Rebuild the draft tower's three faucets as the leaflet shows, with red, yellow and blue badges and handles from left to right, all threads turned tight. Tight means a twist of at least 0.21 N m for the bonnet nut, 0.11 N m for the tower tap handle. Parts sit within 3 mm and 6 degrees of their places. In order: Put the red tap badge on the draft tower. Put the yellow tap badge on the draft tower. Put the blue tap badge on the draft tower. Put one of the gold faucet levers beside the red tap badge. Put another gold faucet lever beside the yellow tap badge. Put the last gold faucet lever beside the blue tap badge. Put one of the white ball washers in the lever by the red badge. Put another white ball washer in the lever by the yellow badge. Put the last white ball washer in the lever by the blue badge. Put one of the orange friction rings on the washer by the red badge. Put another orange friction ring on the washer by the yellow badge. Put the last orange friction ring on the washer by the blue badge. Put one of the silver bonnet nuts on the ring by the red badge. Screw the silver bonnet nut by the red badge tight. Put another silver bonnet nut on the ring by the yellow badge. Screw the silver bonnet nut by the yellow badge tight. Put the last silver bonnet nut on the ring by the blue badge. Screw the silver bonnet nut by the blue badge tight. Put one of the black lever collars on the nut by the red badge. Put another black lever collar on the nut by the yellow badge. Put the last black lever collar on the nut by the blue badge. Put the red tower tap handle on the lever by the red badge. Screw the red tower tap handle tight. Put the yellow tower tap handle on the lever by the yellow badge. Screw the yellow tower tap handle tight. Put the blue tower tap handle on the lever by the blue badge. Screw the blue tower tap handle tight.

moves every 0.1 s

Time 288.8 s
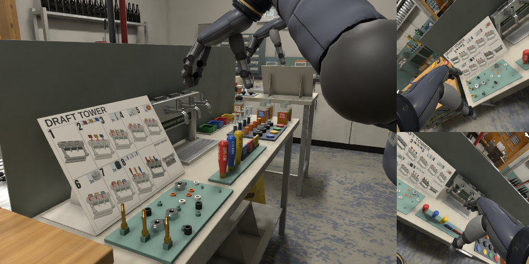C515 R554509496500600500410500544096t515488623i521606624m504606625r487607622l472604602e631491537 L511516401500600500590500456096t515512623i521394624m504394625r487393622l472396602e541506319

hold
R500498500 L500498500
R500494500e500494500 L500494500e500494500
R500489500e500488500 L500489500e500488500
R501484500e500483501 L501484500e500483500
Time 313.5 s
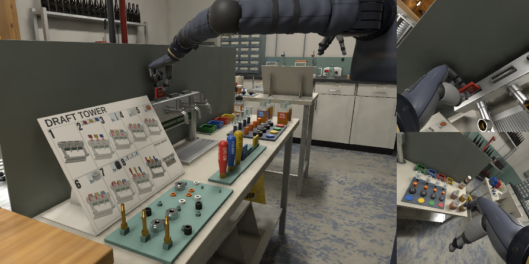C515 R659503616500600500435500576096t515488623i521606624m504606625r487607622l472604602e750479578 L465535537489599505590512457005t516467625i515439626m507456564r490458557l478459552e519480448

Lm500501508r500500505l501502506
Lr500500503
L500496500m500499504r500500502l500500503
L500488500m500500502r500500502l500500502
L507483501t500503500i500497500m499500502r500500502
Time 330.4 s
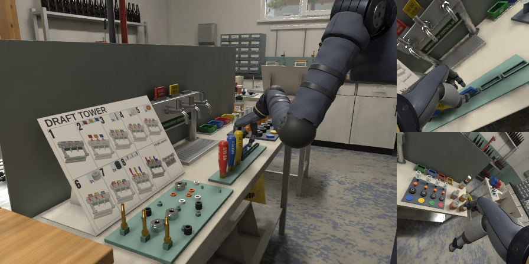C515 R659503616500600500435500576096t515488623i521606624m504606625r487607622l472604602e750479578 L546588527499600501589501454010t515471624i515436626m506457574r490459566l479461560e563550435

L500510500
L500505500
hold
hold
Lt500496500i500505500
Lt500495500i500506500
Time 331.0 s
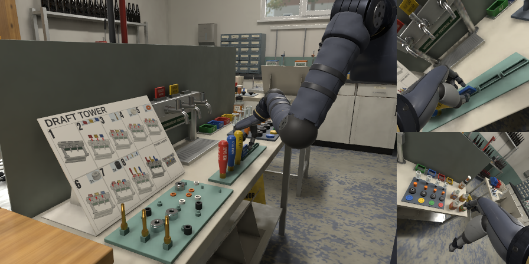C515 R659503616500600500435500576096t515488623i521606624m504606625r487607622l472604602e750479578 L546590527499600501589502454009t515471624i515436626m506457574r490459566l479461560e564551434

Lt500495500i500506500
Lt500495500i501506500
Lt500496500i501506500
Lt500495500i501507499
Lt501497499i501505498
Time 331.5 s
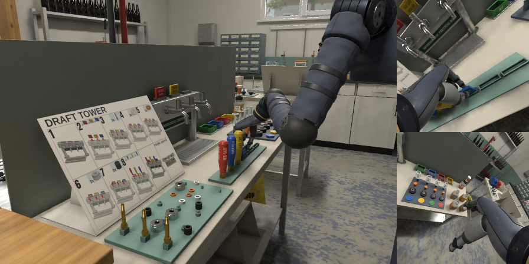C515 R659503616500600500435500576096t515488623i521606624m504606625r487607622l472604602e750479578 L546590527499600501589502454000t515465625i516445626m506457574r490459566l479461560e564551434

Lt501492497i501508497m500500498r500500498l500500498
Lt501487495i502512495m500500497r500500497
Lt501486495i502513495m500500497l500500497
Li502514495m500500497r500500497
Lm500500497r500500497l501500498
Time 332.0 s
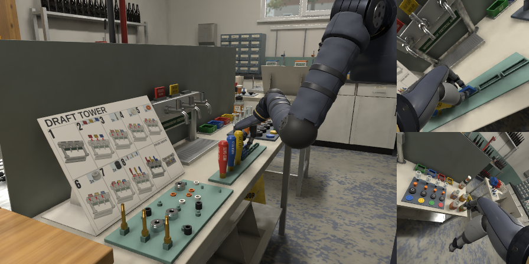C515 R659503616500600500435500576096t515488623i521606624m504606625r487607622l472604602e750479578 L546590527499600501589502454000t515463624i516445626m506457571r490459563l479461557e564551434

Lm500500497l501499498
Lm500500497r500500497l500499498
hold
Lm500500497r499499497l500500498
L500496499
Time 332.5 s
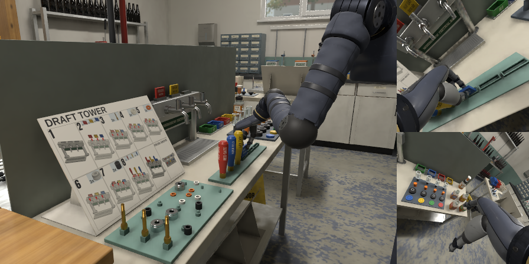C515 R659503616500600500435500576096t515488623i521606624m504606625r487607622l472604602e750479578 L546590527499600501589502454000t515463624i516446626m506456566r490459558l479460554e564551434

L500492499m500500497l500499498
L500489500
L500489501m500499498r500499499
L500486501
L499481501
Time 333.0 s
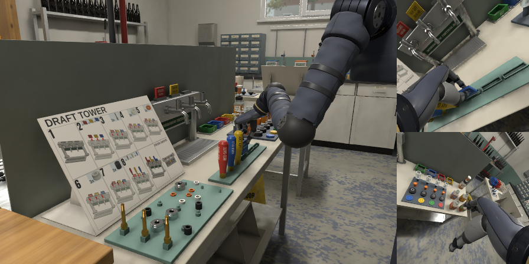C515 R659503616500600500435500576096t515488623i521606624m504606625r487607622l472604602e750479578 L546584527499600501589502454000t515463624i516446626m507455563r490458557l478459552e563550435

L495471504
L491463508501500500500
L487456514
L482454519502500500500e481492530
L478454523503499500500e479489534
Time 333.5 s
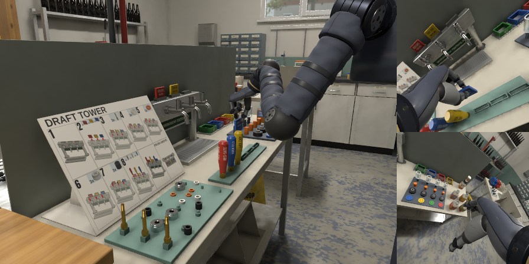C515 R659503616500600500435500576096t515488623i521606624m504606625r487607622l472604602e750479578 L540565533498600503589503454000t515463624i516446626m507455563r490458557l478459552e557548445

L475457525503499500500
L473459527503500500500
L472461528503499501500
L471463529503499501500
L470466531503499501500
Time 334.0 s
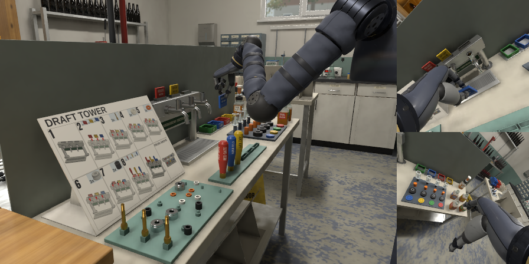C515 R659503616500600500435500576096t515488623i521606624m504606625r487607622l472604602e750479578 L524541549498600509589506456000t515463624i516446626m507455563r490458557l478459552e548540464

L468468532504499501500
L467471533504499500500
L466474534504499500500
L465477536504499501500
L463481537e491471528
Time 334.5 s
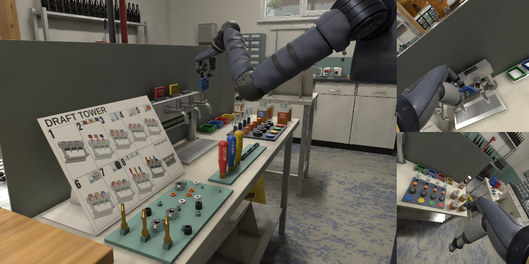C515 R659503616500600500435500576096t515488623i521606624m504606625r487607622l472604602e750479578 L508528566498599514590508458000t514463624i516446626m507455563r490458557l478459552e542528482

L463487538503500501500t503487496r500499499l500500499
L465496536503499501500
L468504532503499501500
L476509524
L485510515
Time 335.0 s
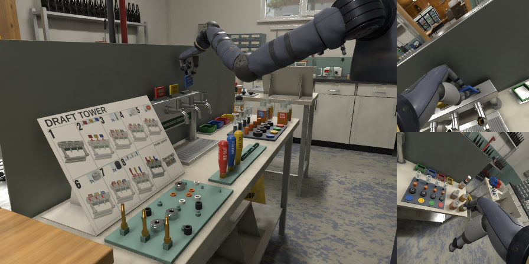C515 R659503616500600500435500576096t515488623i521606624m504606625r487607622l472604602e750479578 L490527585498598517590510458000t515463624i516446626m507455563r490457556l478459551e541514496

L493507507
hold
L499501499
hold
hold
hold
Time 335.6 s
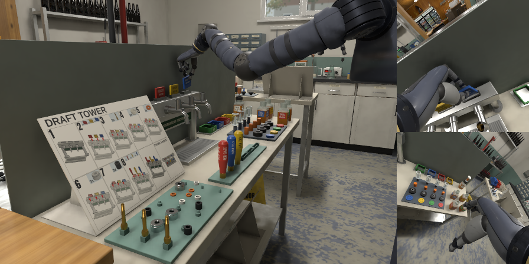C515 R659503616500600500435500576096t515488623i521606624m504606625r487607622l472604602e750479578 L489528586497598518590510459000t515463624i516446626m507455563r490457556l478459551e542513497

L499503500500499501500
L498505501499498501500
L498505501499498500500
L499504500
L500505499
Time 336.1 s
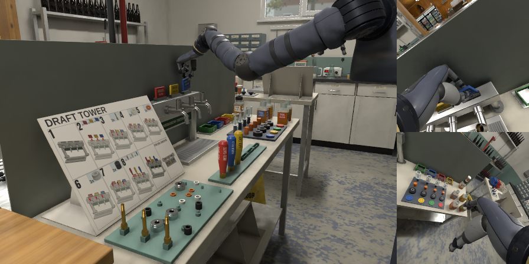C515 R659503616500600500435500576096t515488623i521606624m504606625r487607622l472604602e750479578 L488530586496598517591511461000t515463624i516446626m507455563r490457556l478459551e542513497

L500505499
L499503498499500501500
L498502497498500501500
L499503499497500501500
L501503501495500502500
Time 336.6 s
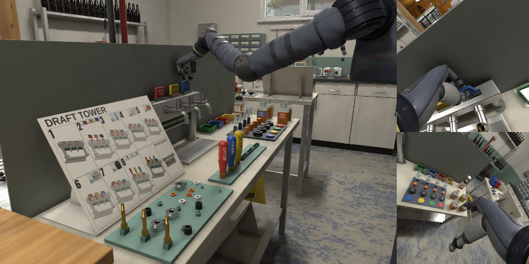C515 R659503616500600500435500576096t515488623i521606624m504606625r487607622l472604602e750479578 L488533585495599515591511460000t515464624i516446626m507455563r490457556l478459551e542514497

L502504503494500503500
L502505504494499503500
L502504504495499503500
L502503504496500503500
L501502502497500502500
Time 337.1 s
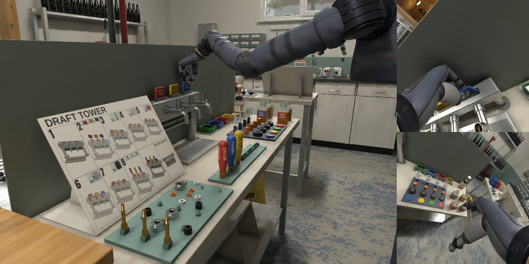C515 R659503616500600500435500576096t515488623i521606624m504606625r487607622l472604602e750479578 L489535587490599506591511460000t515464624i516446626m507455563r490457556l478459551e544511501

hold
hold
Lt502490497i502510496
Lt501497499i501503499
Lt500501500i500499500
Lt500502500i499498500
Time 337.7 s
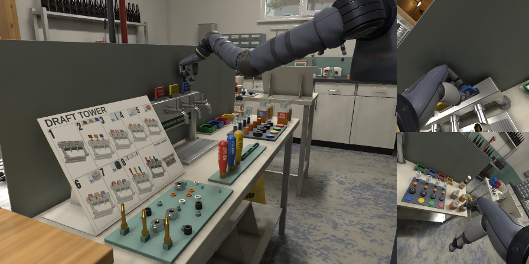C515 R659503616500600500435500576096t515488623i521606624m504606625r487607622l472604602e750479578 L489535587489599504591512460000t515465624i516445626m507455563r490457556l478459551e544511502

Lt500503500i499497500
Lt500504500i499496500
Lt500504500i499494500m500499503r500502504l500500503
Lt500501500m500501504r500501504l500501503
Li500498500m500501508r500502507l501502505
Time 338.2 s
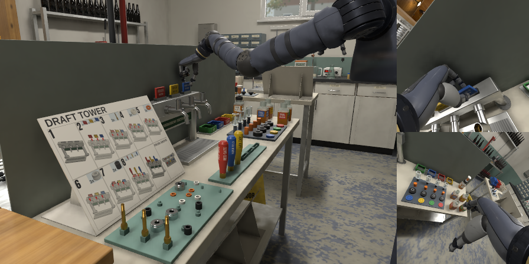C515 R659503616500600500435500576096t515488623i521606624m504606625r487607622l472604602e750479578 L489535587489599504591512460007t515469624i515439626m507455566r490459559l478459553e544511502

Lm500500505l501501503
L500499500m500499504r500500504
L500493500m500500502r500500502l500500502
L502486499m500500502r500500502
L509483496l500500502
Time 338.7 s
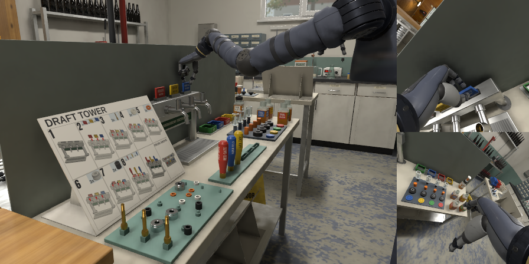C515 R659503616500600500435500576096t515488623i521606624m504606625r487607622l472604602e750479578 L489532587489599504591512460007t515469624i516438626m507456572r490460565l478460557e544510502

L516483492m499500502r500500501
L523482488l500500501
L526481486m500501501
L522485488
L516490492l501500501e497501495
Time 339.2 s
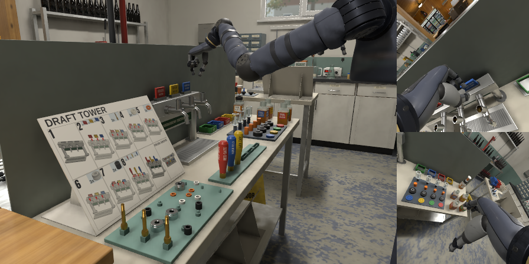C515 R659503616500600500435500576096t515488623i521606624m504606625r487607622l472604602e750479578 L499523582488599504591512460006t515469624i516438626m506456574r490460566l478460559e543514499

L509495496e498499497
hold
hold
hold
hold
Lt500504501i499493501
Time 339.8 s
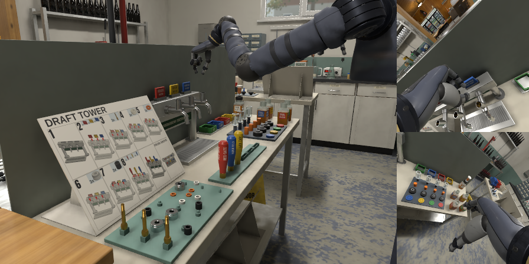C515 R659503616500600500435500576096t515488623i521606624m504606625r487607622l472604602e750479578 L502522580489599504591512460006t515469624i516438626m506457574r490460566l479460560e543514498

Lt500517502i499479502
Lt500532501i499466500
Lt500535499i500466497
Lt500527496i501478495
hold
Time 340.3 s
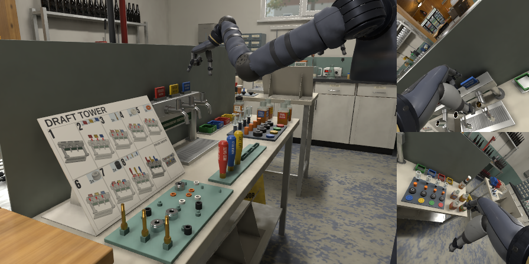C515 R659503616500600500435500576096t515488623i521606624m504606625r487607622l472604602e750479578 L502522580489599504591512460064t515507624i515399625m506457574r490460566l479460560e543514498

hold
hold
hold
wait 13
L498499490t500486502i500508501
L495498480t500483500i500511500
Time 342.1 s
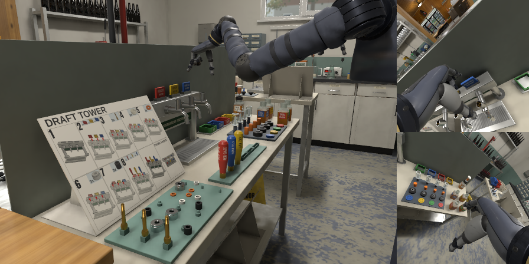C515 R659503616500600500435500576096t515488623i521606624m504606625r487607622l472604602e750479578 L502521579489599504591512460065t515509624i515402626m506457574r490460566l479460560e542515497

L491499467500500499500t500485497
L489501456t500489490i500504497
L487503449t501488484i500508487
L487506447500501499500t501490487i501511483
L487508446t501488492i501509486
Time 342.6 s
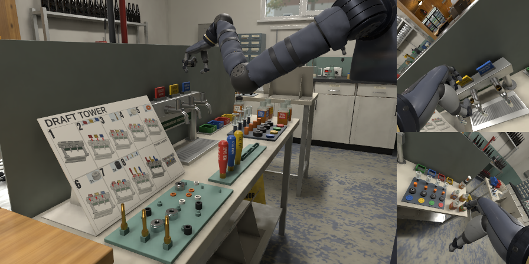C515 R659503616500600500435500576096t515488623i521606624m504606625r487607622l472604602e750479578 L496523556490599504591511459031t516485609i516420614m506457574r490460566l479460560e537522478

L487510446499500499500t501490497i501509493
L486511447499500499500t501490499i501510498
L486513447i501508500e497507450
L487514447499500498500t499502499i500501499l500500499
L487514447t499506500i500502500l500501500
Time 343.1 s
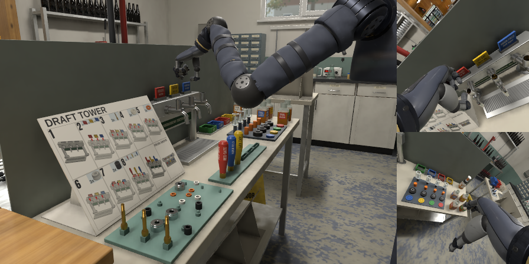C515 R659503616500600500435500576096t515488623i521606624m504606625r487607622l472604602e750479578 L489529527491600503591509459014t517473606i517431607m506457574r490460566l479460559e535528452

L487514448499501499500t500501500i500503500
L487515448499501499500
L487516448t501496500
L487517448499500498500t500499500i500502500
L487517448t500495498i501506498m500500498r500500498l500499498
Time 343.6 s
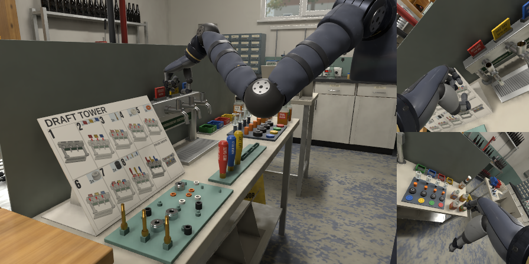C515 R659503616500600500435500576096t515488623i521606624m504606625r487607622l472604602e750479578 L483536502493600503590508458013t517474606i517434607m506457574r490460566l479461560e541528425

L487518448t500499500i500501500m499500500r499500500l500499500
L487518448500501499500t501495499i501504499m500500499r500500499l500500499
L487518448499501498500t500500501i499497501m500500501r500500501l500500501
L487519449
L488520450r500500501
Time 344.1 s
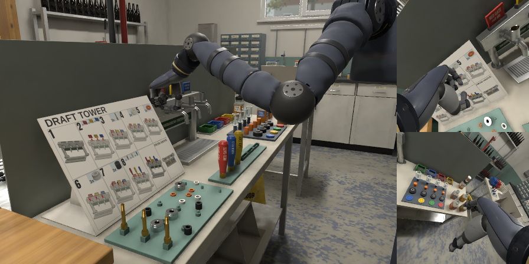C515 R659503616500600500435500576096t515488623i521606624m504606625r487607622l472604602e750479578 L475547472496600502590504457009t517470606i518436607m506457574r490460565l478461559e552529407

L488520449499500499500
L488520449
L487521449499500499500
L487521450
L487521450499500499500
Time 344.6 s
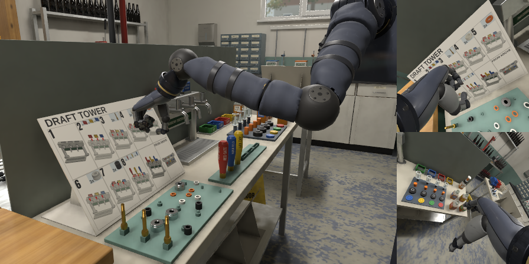C515 R659503616500600500435500576096t515488623i521606624m504606625r487607622l472604602e750479578 L468558445498600501590503456010t517471606i517435608m506457574r490460566l478461559e561530400

L488522450
L488522450
L488523450500500499500
L488523451
L488523452499501500500
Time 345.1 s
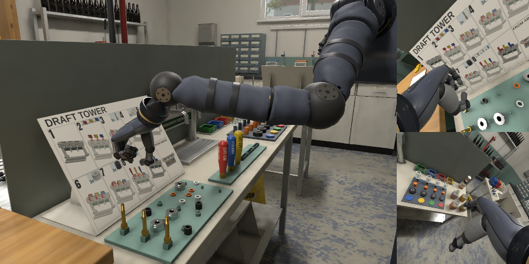C515 R659503616500600500435500576096t515488623i521606624m504606625r487607622l472604602e750479578 L463569420500600501590501456010t517471606i517435608m506457574r490460566l478461559e561528398

L489523455
L490522460499500500500
L493519471
L495514482
L498508492
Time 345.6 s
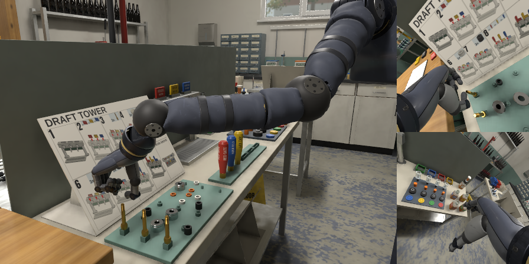C515 R659503616500600500435500576096t515488623i521606624m504606625r487607622l472604602e750479578 L457581399500600501590500455010t517471606i517435608m506457574r490460566l478461559e555525401

L500503498
hold
hold
L500506500
L499512501
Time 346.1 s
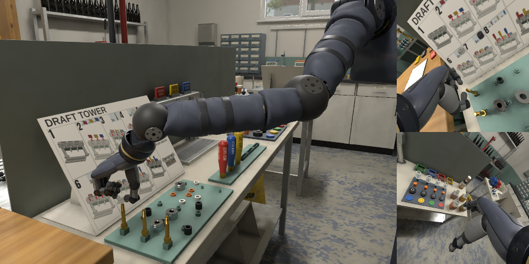C515 R659503616500600500435500576096t515488623i521606624m504606625r487607622l472604602e750479578 L457582399500600500590500455010t517471606i517435608m506457574r490460566l478461559e554525401

L499515501
L500515500
L501515500
L501514500
L500511500
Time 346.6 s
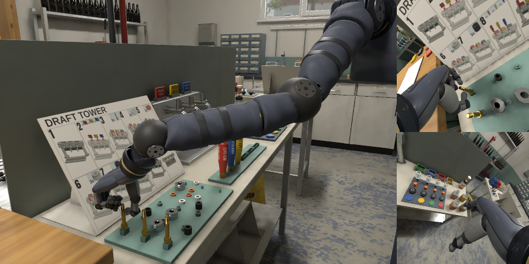C515 R659503616500600500435500576096t515488623i521606624m504606625r487607622l472604602e750479578 L457590399500600500590500455010t517471606i517435608m506457574r490460566l478461559e552526405

L500508500
hold
hold
Lt500496500i500504500
Lt500495500i500505500
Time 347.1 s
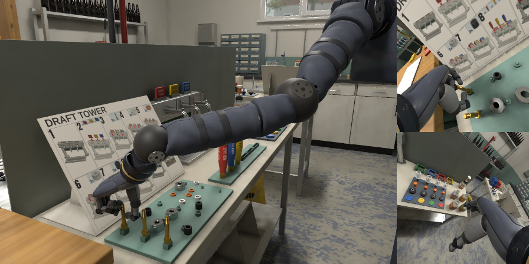C515 R659503616500600500435500576096t515488623i521606624m504606625r487607622l472604602e750479578 L457592399500600500590500455010t517471606i517435608m506457574r490460566l478461559e552527406

hold
Li500505500
Li500505500
Lt500499500i500505500
Lt500498500i500505500
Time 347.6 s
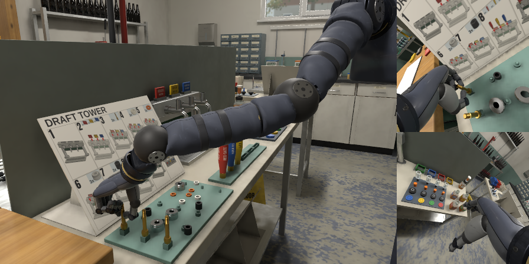C515 R659503616500600500435500576096t515488623i521606624m504606625r487607622l472604602e750479578 L457592399500600500590500456001t517466606i518443608m506457574r490460566l478461559e552527406

Lt501497500i501505500
Lt500500499i500501499
Lt501498498i501503497m500500498r500500498l501500498
Lm500500497r500500497
Lt501496498i501504498m500500497r500500497l501500497
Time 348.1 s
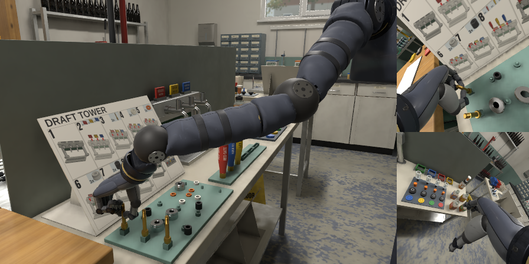C515 R659503616500600500435500576096t515488623i521606624m504606625r487607622l472604602e750479578 L457592399500600500590500456000t518465606i519445607m506457572r490460564l479461558e552527406

Lt500496499m500500497r500500497
Lm500500497r500500497l500500498
Lm500500497r500500497l500500498
Lm500500497r500500497l500500498
L500496500
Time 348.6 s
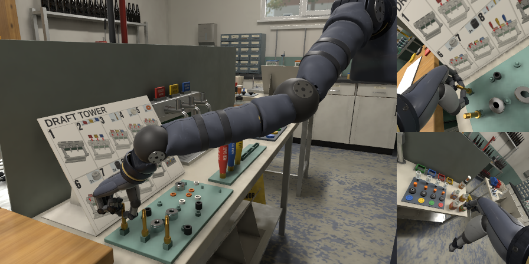C515 R659503616500600500435500576096t515488623i521606624m504606625r487607622l472604602e750479578 L457592399500600500590500456000t517465606i519445608m506457567r490460560l479460554e552527406

L500492500m500499498r500499498l500499498
L500489500
L500489501
L501488503500500499500m500500499r499498499l500499499
L502485508
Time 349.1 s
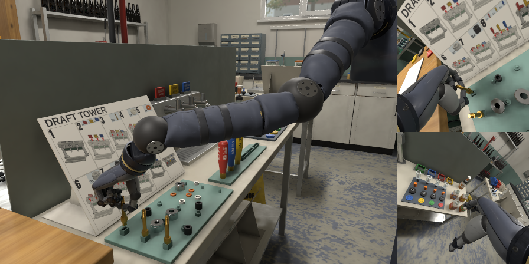C515 R659503616500600500435500576096t515488623i521606624m504606625r487607622l472604602e750479578 L457588399500600500590500456000t517465606i519445608m506456565r490459558l478459552e553526403

L503480518
L506476529
L507473538
L508471544
L509472547
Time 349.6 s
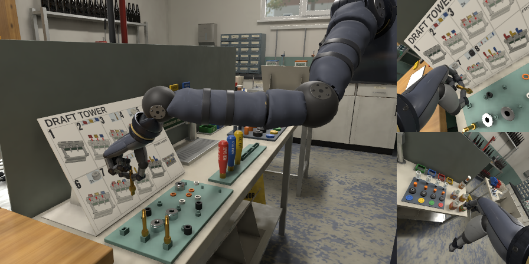C515 R659503616500600500435500576096t515488623i521606624m504606625r487607622l472604602e750479578 L460574416500600500590500456000t517465606i519445608m506456564r490458557l478459552e559528400

L509473547
L508474548
L508474548
L508474548
L509475549
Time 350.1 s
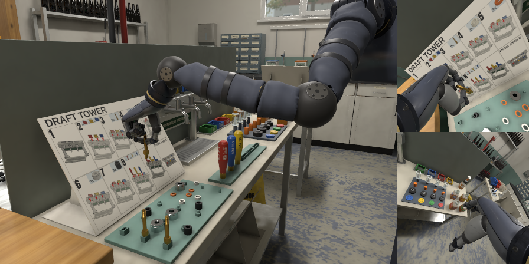C515 R659503616500600500435500576096t515488623i521606624m504606625r487607622l472604602e750479578 L465560441500600499590500456000t517465606i519445608m506456564r490458557l478459552e558528401

L509476549
L509476549
L509476550
L509478550
L509478550
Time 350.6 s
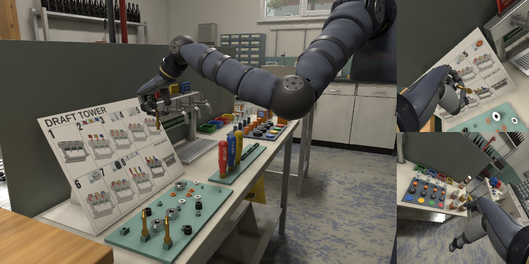C515 R659503616500600500435500576096t515488623i521606624m504606625r487607622l472604602e750479578 L469549465500600500590499456000t517465606i519445608m506456564r490458557l478459552e548525407

L509479550
L509480551
L509481551
L509482552
L510484553
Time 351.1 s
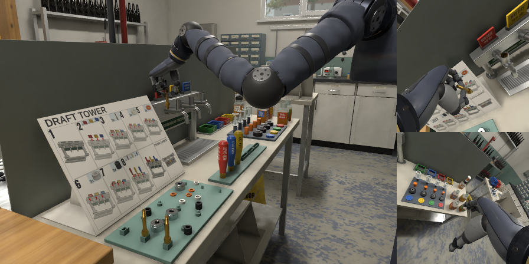C515 R659503616500600500435500576096t515488623i521606624m504606625r487607622l472604602e750479578 L475537495501600499590499456000t517465606i519445608m506456564r490458557l478459552e537522423

L510486553
L510488552
L509492550
L508496545
L506499534
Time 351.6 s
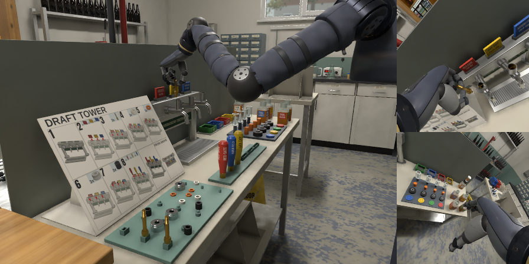C515 R659503616500600500435500576096t515488623i521606624m504606625r487607622l472604602e750479578 L479532520501600500590499456000t517465606i519445608m506456564r490458557l478459552e531522447

L505501523
L503502511
hold
hold
hold
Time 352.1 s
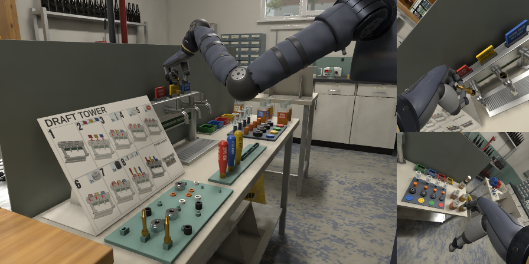C515 R659503616500600500435500576096t515488623i521606624m504606625r487607622l472604602e750479578 L481533528501600500590499456000t517465606i519445608m506456564r490458557l478459552e531523453

Lt501496498i500503499
hold
L499499499
hold
hold
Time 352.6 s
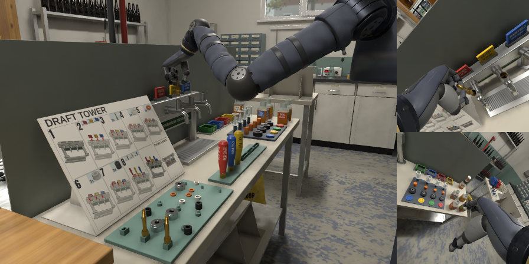C515 R659503616500600500435500576096t515488623i521606624m504606625r487607622l472604602e750479578 L481533528501600500590499456000t518464606i519445608m506456564r490458557l478459552e531523452

hold
L501504499503499504500
L502507499506499507500
L503508499505500506500
L501507499
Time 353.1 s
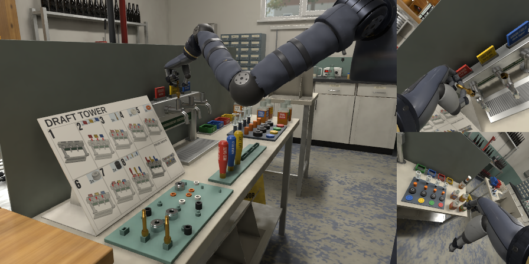C515 R659503616500600500435500576096t515488623i521606624m504606625r487607622l472604602e750479578 L481535528494600505590507457000t518464606i519445608m506456564r490458557l478459552e533526448

L500508500
L500510500
L500513501
L500514500
L501511499
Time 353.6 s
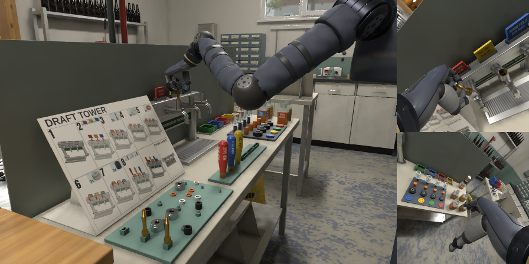C515 R659503616500600500435500576096t515488623i521606624m504606625r487607622l472604602e750479578 L481540528493600506590509456000t518464606i519445608m506456564r490458557l478459552e535528447

L501508499
hold
hold
hold
L500500500t500498499i500502499
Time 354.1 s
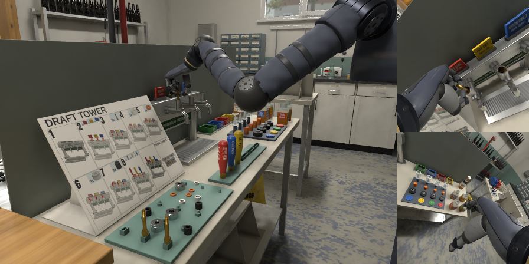C515 R659503616500600500435500576096t515488623i521606624m504606625r487607622l472604602e750479578 L481543528493600506590509456000t518464606i519445608m506456564r490458557l478459552e536529446

Lt501500500i500501500
Lt500502500i500498500
Lt500503501i500497500
Lt500504500i500496499
Lt500507501i499491499m500500502r500500502l500500502
